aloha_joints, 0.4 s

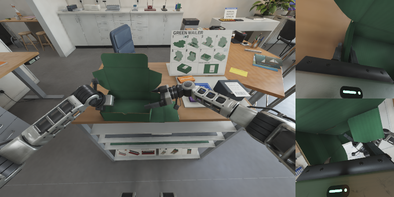R joints 51 29 -66 71 130 -53 104, 494 0 922, -2 94 -34, -99 4 16, 106. L joints 26 39 -37 110 27 -79 41, 497 213 885, 54 -2 -84, -3 -100 1, 19. Torso joints 456. Base. Head 0 47. Camera 118 -2 1329, 68 0 -73, 0 -100 0
[0.453, 0.675, -0.648, 1.922, 0.465, -1.387, 0.708, 0.17, 0.889, 0.512, -1.160, 1.239, 2.262, -0.932, 1.808, 0.96, 0.456, 0.000, 0.000, 0.000, 0.001, 0.819]

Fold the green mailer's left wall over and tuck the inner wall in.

[0.415, 0.688, -0.649, 1.882, 0.445, -1.308, 0.693, 0.17, 0.884, 0.504, -1.163, 1.221, 2.259, -0.936, 1.797, 0.95, 0.454, 0.000, 0.000, 0.001, 0.000, 0.817]
